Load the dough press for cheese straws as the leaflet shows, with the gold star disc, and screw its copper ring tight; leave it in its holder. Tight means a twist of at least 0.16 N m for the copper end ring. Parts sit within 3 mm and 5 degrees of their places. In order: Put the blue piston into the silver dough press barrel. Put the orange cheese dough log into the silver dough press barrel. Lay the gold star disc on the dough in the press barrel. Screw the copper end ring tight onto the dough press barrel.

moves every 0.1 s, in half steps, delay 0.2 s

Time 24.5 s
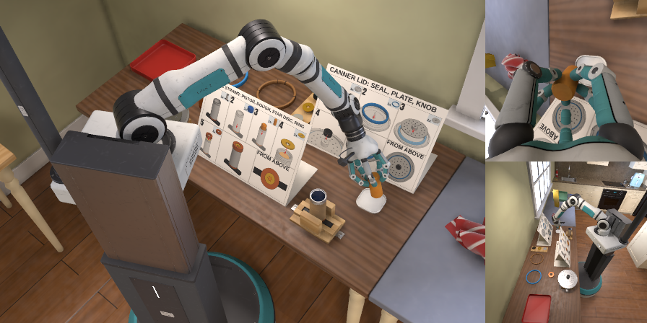C551 R572837499533579449514549586034t500475645i522493644m515520645r485520644l476492644e492706510

R451436476510480502500
R440432472505480506500i490504495
R432432471499482511500
R429434471502486514500
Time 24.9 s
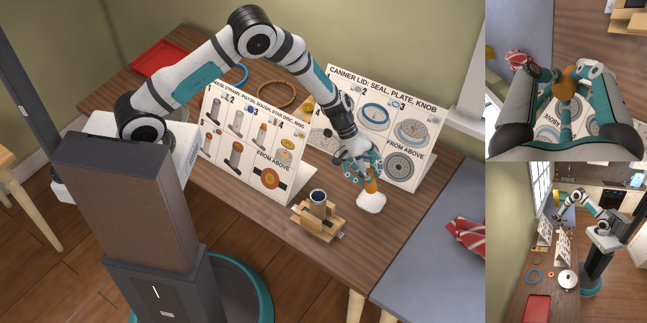C551 R565826496538582458504544590034t500475645i523493644m515520645r485520644l476492644e486690505

R426438471507490518500
R423444471514494520500m494495497
R420452470517500520500
R420466470518504519500
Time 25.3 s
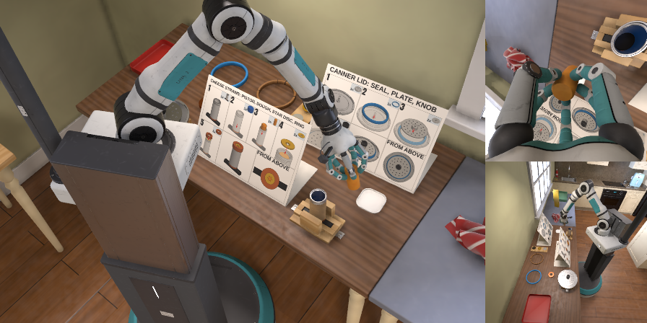C551 R550812490535587464490542590034t500475644i522493644m515520645r485520644l476492644e474673498

R423482473516504516500l507501497
R440504478512504511500i490504494
R457520483506504508500
R478518490
